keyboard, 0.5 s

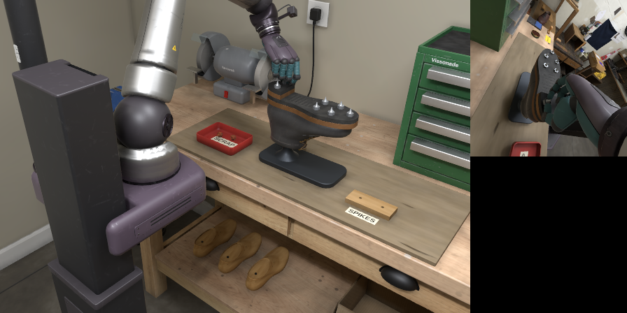R 142 489 1206, 0 100 0, 56 0 -83, 3, tips 17 33 106, 19 59 109, 6 44 67, -10 40 59, -21 40 54. Base. Camera 727, 1 51 86, 100 -1 0

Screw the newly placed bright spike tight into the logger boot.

> a1 w3 e37 x3 middle 0 1 -3 ring -1 2 -2 little 0 1 -1
